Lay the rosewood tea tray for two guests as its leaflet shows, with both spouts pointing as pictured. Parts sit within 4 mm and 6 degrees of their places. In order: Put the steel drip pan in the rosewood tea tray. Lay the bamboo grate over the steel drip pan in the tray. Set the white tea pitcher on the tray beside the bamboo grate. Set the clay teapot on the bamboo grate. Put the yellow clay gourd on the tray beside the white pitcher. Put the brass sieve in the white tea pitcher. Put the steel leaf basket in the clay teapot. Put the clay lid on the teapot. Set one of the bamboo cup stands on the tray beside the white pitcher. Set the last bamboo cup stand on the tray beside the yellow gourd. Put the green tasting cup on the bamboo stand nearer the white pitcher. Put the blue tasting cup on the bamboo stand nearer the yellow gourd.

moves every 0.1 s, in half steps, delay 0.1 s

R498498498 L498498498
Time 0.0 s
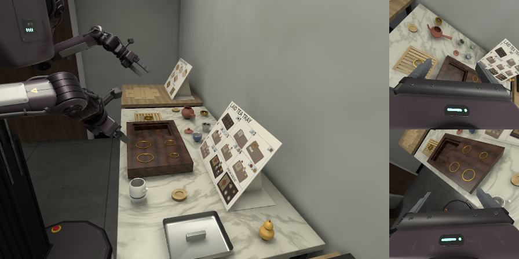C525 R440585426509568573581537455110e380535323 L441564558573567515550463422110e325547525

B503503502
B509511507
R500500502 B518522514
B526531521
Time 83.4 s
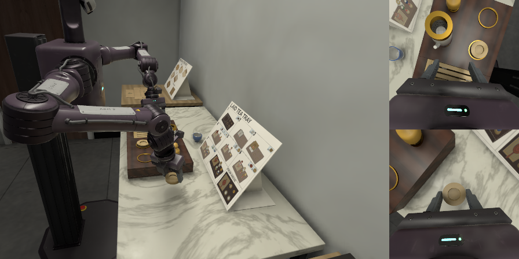C525 R490629425515593534592500460057e421547359 L468613509522590463414500449073e422540601

R466480533500466500500 L585492571498468498500e480494515
R466482533500464500500e519504505 L588498564500468498500
R468484533500464500500 L595502559500466498500
R468486533500464500500 L598504551500466498500
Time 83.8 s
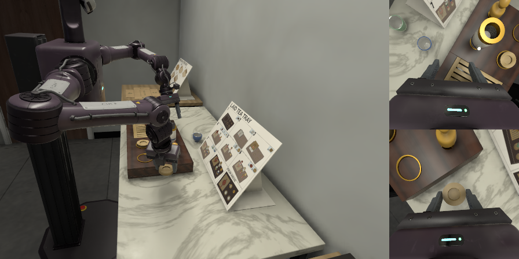C525 R483625432505593537599500486057e423547359 L489613524532589469430500429073e420540602

R466486533500464500500 L601506544500466498500
R464486533500466502500 L602510536500468498500
R464486533500466502500 L603514528500470498500e548504457
R465488535500464500500 L604518522500470498500e553508448
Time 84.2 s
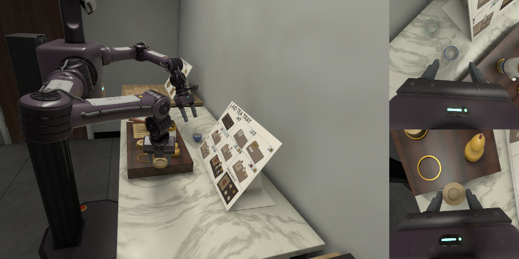C525 R475622440495593537599500514057e429546361 L512615532539589477449500414073e429541595

R461490538500464500500 L605520513499470496500e558512437
R461490540500466500500 L602528506499472496500
R459492540502466500500 L597538498500476498500
R461496538502470500500 L580540493500482498500
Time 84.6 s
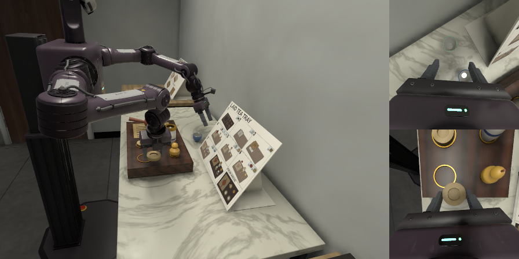C525 R466620449484593534590500543057e436545364 L538623534544589486470500405073e441545580

R466504531500478500500 L553538490500486498500
R477506521500486500500 L527528494502492498500
L508512497
R494498503 L500500500500500498500
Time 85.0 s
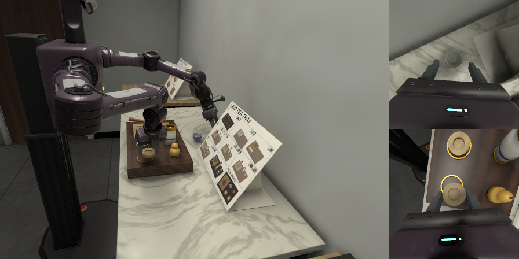C525 R462622453481593533586500551057e441544366 L544628533545589489475501403073e446549571

hold
hold
R500498502
hold
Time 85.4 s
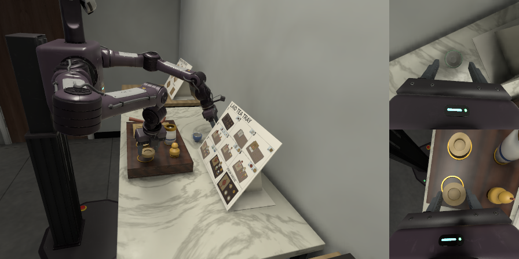C525 R462621453481593533586500550057e441544366 L544628533545588489475501403073e446549571

hold
hold
R487510510 L504514499
R476522519 L512530498
R480524515 L516538498
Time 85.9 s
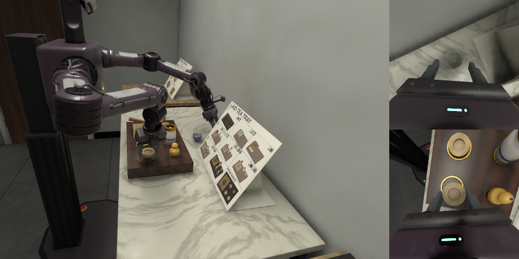C525 R461623454481593533586500550057e443545367 L545631532545588489475501403073e447551568

R489522508 L518536497500500498460
R492518503 L512526496500500498460
R496514503 L504514499500500500460
hold
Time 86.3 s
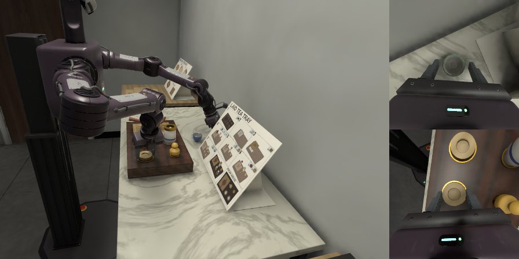C525 R459628456481593533586500550057e444546367 L549638532546588489475501403073e448555562

R498502500 L496500503
L498498500500500500460
L496498501500500500490
L496498501500500500490
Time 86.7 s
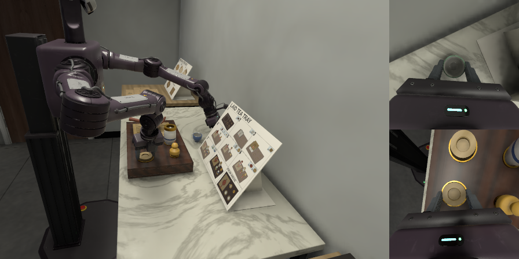C525 R459629456481593533586500551057e444546367 L549638532545588489475501403051e449555561

L496498501500500500490
hold
L496498501
hold
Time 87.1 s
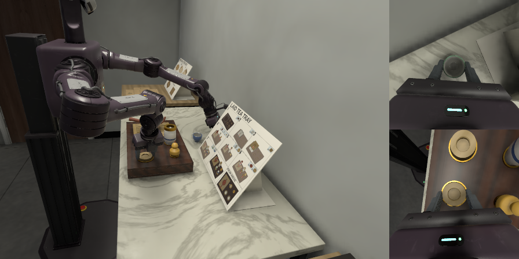C525 R459629456481592533586500550057e444546367 L549638532545588489475501403051e449555561

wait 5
R498500502500500500516
hold
L496496503
hold
hold
R496498501 L496498501
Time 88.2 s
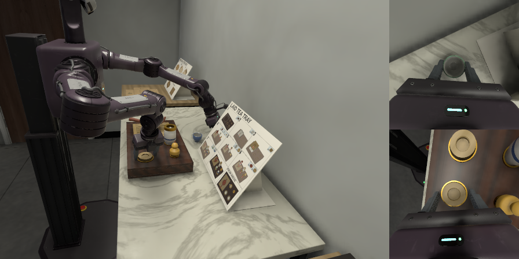C525 R459629456481592533586500550073e444546367 L549638532545588489475501403051e449555561

R498488498500502500500 L494490501
R501474496500506500500 L490476501500502500500
R509464491500514500500 L474462504500508500500
R518460485502526500500 L447452508500516500500
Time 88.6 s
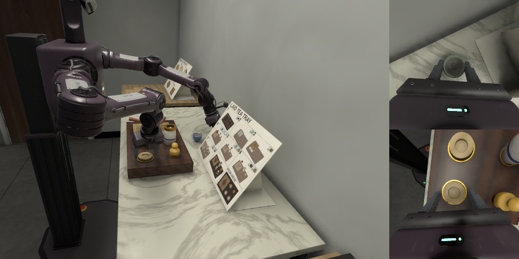C525 R461623454483592535590500543073e441545366 L545632532545588487470501404051e447552566

R524464482502532500500 L422452509500524500500
R528472482500534500500 L408456505500530500500
R532480481500536500500 L403462498500532500500
R535486479500536500500 L402468494498534500500
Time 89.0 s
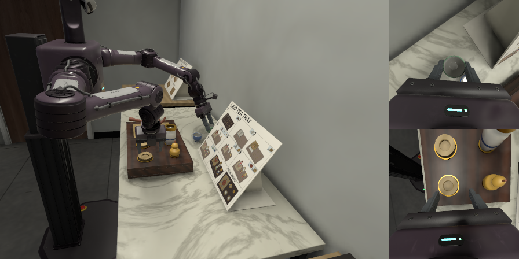C525 R468618449493592539599500517073e432545362 L525623532541588478450502413051e437546586

R535488479500536500500 L403472487498536502500
R532490481502536500500 L407476483500536502500
R532492481502536500500 L410476478500534500500
R531494479500536500500 L412478474498536500500e467482527
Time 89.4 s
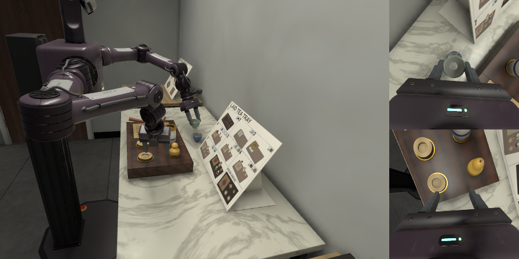C525 R475616445503592540600500492073e426546360 L508618529535588469431501427051e427542597

R530494482500536500500 L415480470498536502500
R532494481500536498500 L416482465500536502500
R531494479500536498500 L418480461500536500500
R529494480502536500500 L417482457500534500500
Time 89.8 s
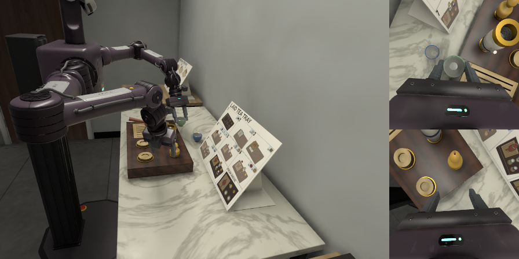C525 R482615441514592538594500465073e423547359 L489614521525588460414501449051e421539602

R530492482502536500500 L419484453500534500500
R531492479500536498500 L420486447498536500500
R531492477500536498500 L421486440498534502500
R531492477500536500500 L422488434500534502500
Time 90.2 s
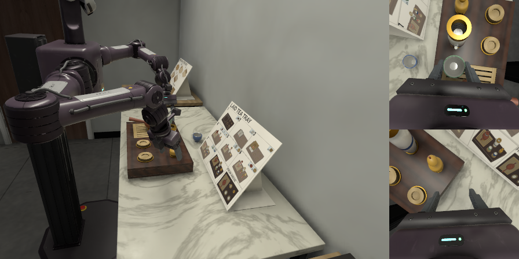C525 R490614436525591533580500440073e422547359 L472611509513588455404501474051e421538601

R533492477500536500500 L425492430500532500500e533488473
R535490477500536498500 L433498427500528500500
R535488475500536498500 L444504433498522500500
R537486473500536498500 L460510449498516500500
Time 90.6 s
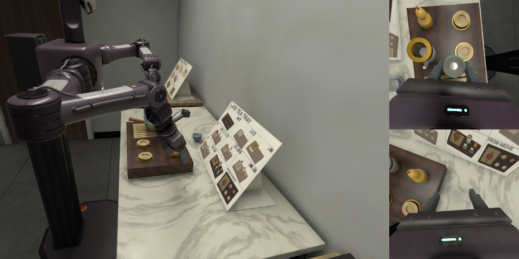C525 R498612430533591525560500420073e424545360 L457611493503588453400501495051e430537594

R535484475500530498500e517506504 L478510471500510500500
R527486480500522500500 L490506489
R516490488500514500500
R506494497500506498500
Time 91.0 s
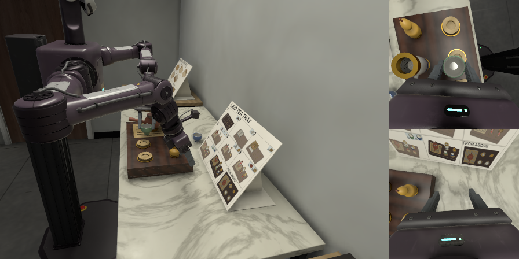C525 R504609425537591519545500410073e427546360 L455612488501588453400500499051e433538591

hold
R496498501 L496498503
hold
hold
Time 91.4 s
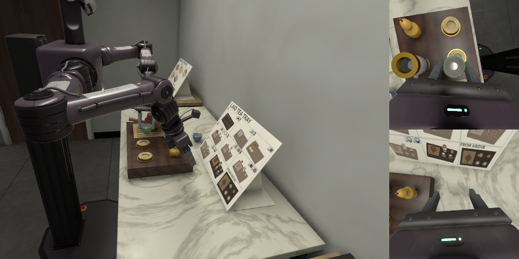C525 R505609425538591519544500410073e426546360 L455612489501588453400500499051e432538591

hold
L500500502
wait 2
L498498500
hold
L498500498
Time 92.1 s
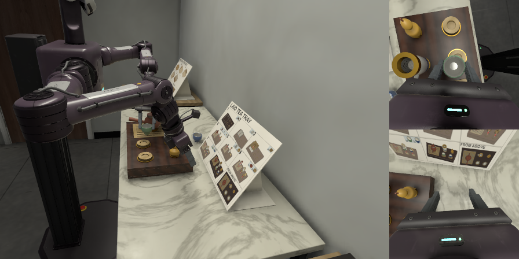C525 R505609425538591519544500410073e426546360 L455612488501588453400500499051e433538591

L490510487
L484520476
L484526470
L486526474
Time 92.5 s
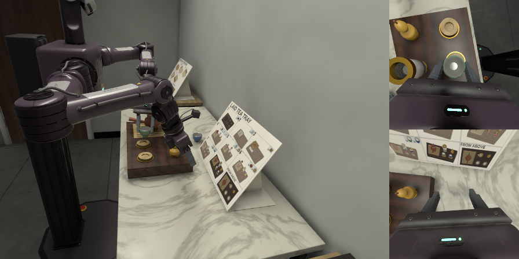C525 R505609425538591519544500410073e426546360 L453617484501588453400500499051e436541587

L490522485
L493518497
L498516502
L498512502
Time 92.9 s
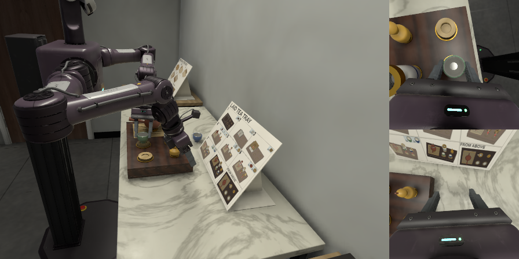C525 R505609425538591518544500410073e426546360 L452622482501588453400500499051e438543586

L498506500
L498502500
hold
hold
L496500503500500500517
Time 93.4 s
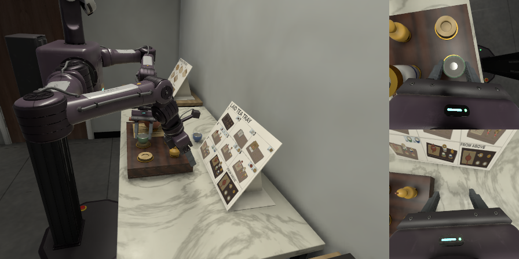C525 R505609425538591519544500410073e426546360 L452622482501588453400500499051e438544585

hold
hold
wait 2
L498498500
hold
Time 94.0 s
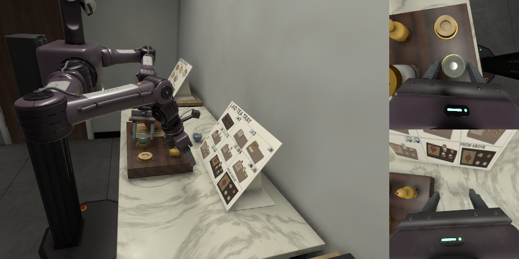C525 R505609425538591519544500410073e426546360 L452622482501588453400500499068e438544585

hold
L499488504
L499470510
L506454525500496500500
L515444548500488498500
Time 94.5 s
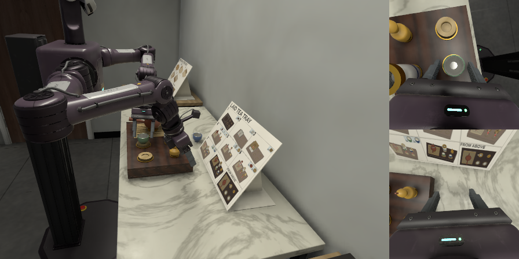C525 R505609425538591519544500410073e426546360 L452618483501588453400500499068e435541588

L530450567500480500506
L545470578500476500500
L560492580500472500500
L569506577500470500500
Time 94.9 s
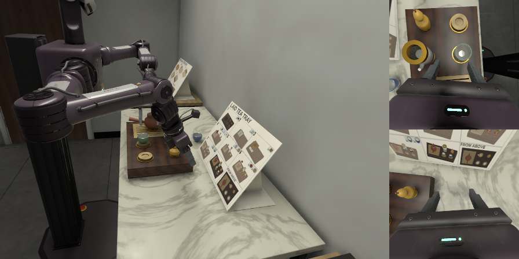C525 R504609425538591519544500410073e426546360 L461609498509588454401501483068e424538599

L573514573500470500500e473504522
L576520568500468500500e484504512
L579524561500468500500
L581528557500468500500
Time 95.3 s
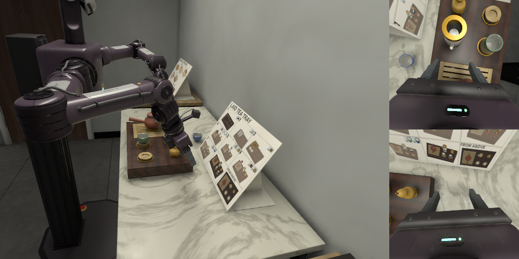C525 R505609425538591519544500410073e426546360 L478613514519588457408500460074e420540603

L584528553500468498500
L588530548500470498500
L586532540500472498500
L585536532502474500500
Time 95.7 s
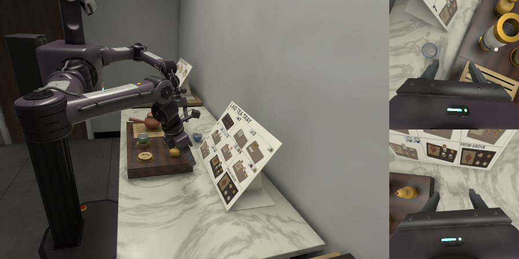C525 R505609425538591519544500410073e426546360 L498620526529588462421500439074e424544600

L574534522502480500500
L554528511500486498500
L531518504500492498500
hold
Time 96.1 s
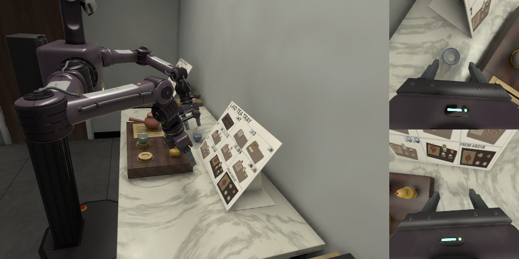C525 R505609425538591519544500410073e426546360 L512627530533588467430500429074e430547594

L498500502
hold
L498498500
L501506496
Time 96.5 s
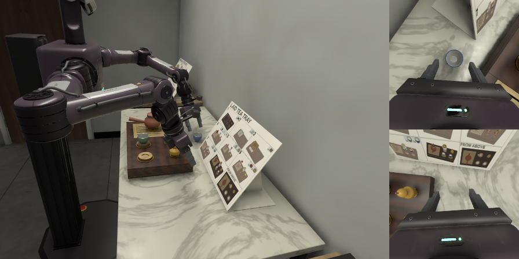C525 R504609425538591519544500410073e426546360 L513628530534588467430501429074e430548594

L507522491
L510534488
L512540486
L512534488500500500460
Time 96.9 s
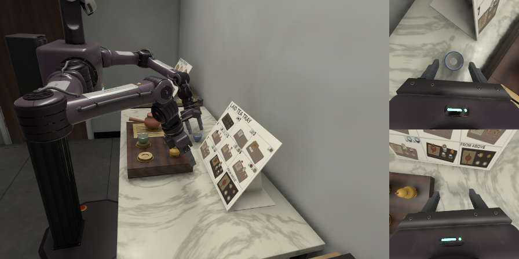C525 R505609425538591519544500410073e426546360 L515634527534588467430500429074e433551591

L505522493500500500460
L502508498500500498460
L498502500
L496500501500500500460
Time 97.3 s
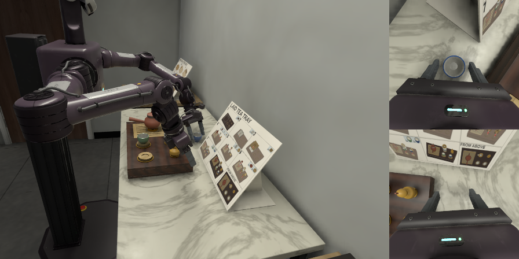C525 R505609425538591519544500410073e426546360 L517638526534588467430501429060e434553589

L498498500500500500460
L498498500500500500490
L498498500500500500490
L498498500500500500490
hold
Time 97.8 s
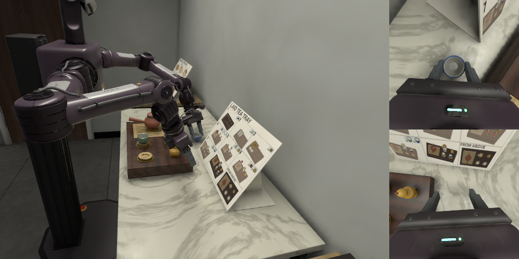C525 R505609425538591519544500410073e426546360 L517638526534588468430501429052e435553589

hold
L498482500e504486497
L499464494500502500500
L503448475500506500500
L505440453500508500500
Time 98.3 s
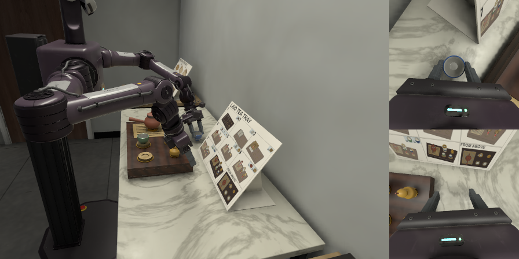C525 R505609425538591519544500410073e426546360 L517633524533588467429501429052e436549588

L504438431500510500500
L498446417500512500500
L492452412500514500500
L483456411500516500500
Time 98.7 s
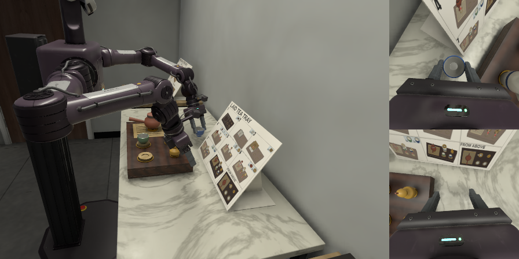C525 R505609425538591519544500410073e426546360 L518620505530588464422501437052e442543579

L469460411500516498500
L458464415500516498500
L444468421498516500500
L435470426498518500500
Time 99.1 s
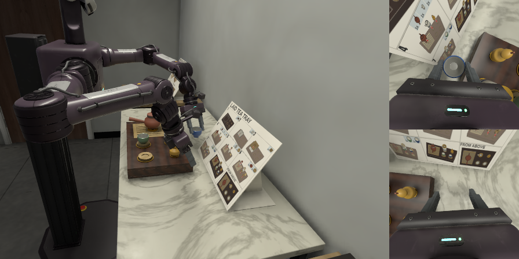C525 R505609425538591519544500410073e426546360 L511612488526588461416501446052e445540572

L424474436500518500500
L416478445500516500500
L407484455500516500500
L402488465500516500500
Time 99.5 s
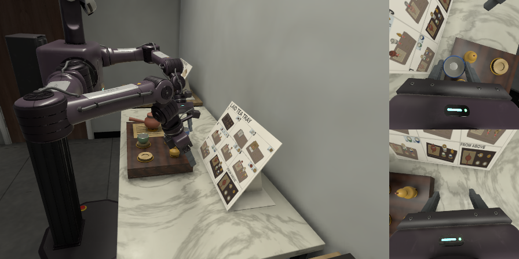C525 R505609425538591519544500410073e426546360 L494607474521588458410501457052e446538570

L399494472498516502500e498492500
L400500476498514502500e498496502
L404510477500512500500e503508493
L410518476500512500500
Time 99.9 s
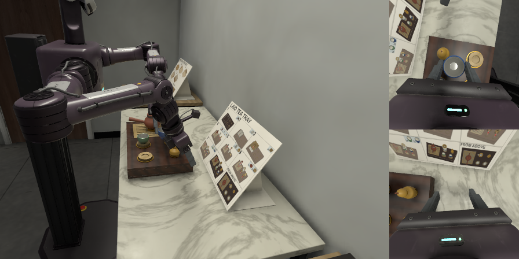C525 R505609425538591519544500410073e426546360 L472607467516588456405501468052e446538570

L434522475
L462524477500504500500
L484514488500504500500
L496504499
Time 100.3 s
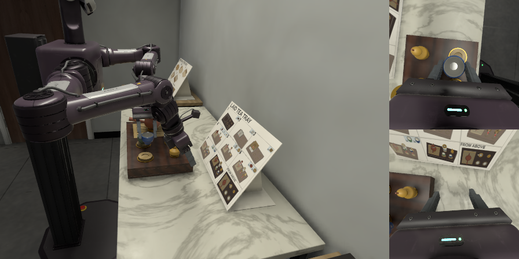C525 R505609425538591519544500410073e427546360 L460612462513588455404501473052e447540567

hold
hold
L496510484
L496522468
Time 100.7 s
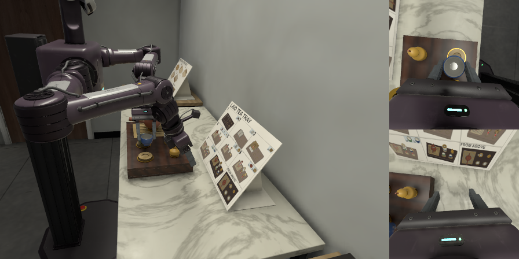C525 R505609425538591518544500410073e427546360 L460613461513588455404501473052e448541565

L497526464
L498524470
L496522484
L495518497
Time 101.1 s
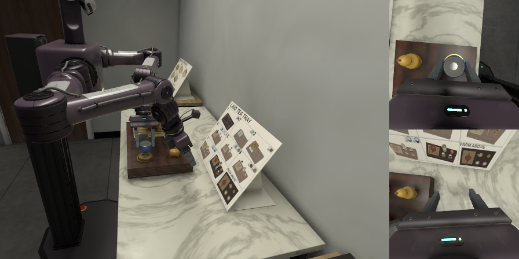C525 R505609425538591519544500410073e426546360 L460619454513588455404501473052e450545559

L498514502
L498512502
L498506500
hold
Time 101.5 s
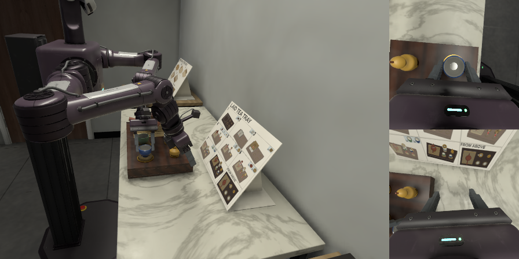C525 R505609425538591519544500410073e427546360 L460622454513588455404501473052e450546558

hold
hold
L498500502500500500516
hold
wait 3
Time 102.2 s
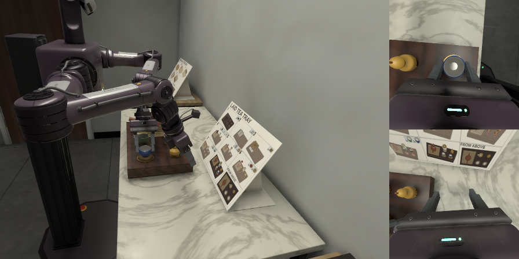C525 R505609425538591519544500410073e427546360 L460622454513588455404501473062e450546558

hold
L495488505
L493468509
L497450525500496498500
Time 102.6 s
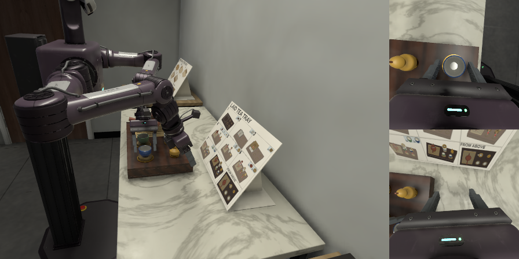C525 R505609425538591519544500410073e427546360 L460620455513588455404501473068e450545560

L501440548500490500500
L506440572502482502500
L512448587502478500500
L515458593502478500500
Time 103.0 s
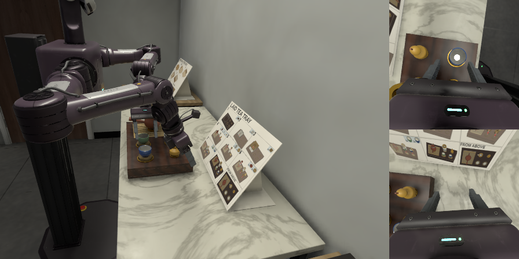C525 R505609425538591519544500410073e427546360 L461608467518589457407501464068e445538572

L518466596502476502500
L518468596502472502500
L518468598502472502500
L518470598502472502500e442482565
